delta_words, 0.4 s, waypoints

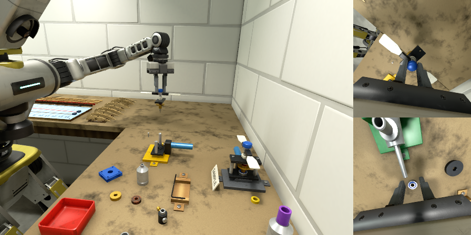R -91 345 32, 0 100 0, 99 0 -11, 36. L -68 180 891, 0 100 0, 92 0 39, 23. Base. Camera 1210, 1 33 94, 100 -3 0

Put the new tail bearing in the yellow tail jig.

R up 16 tipaway 0 close 36 L up 1 close 23
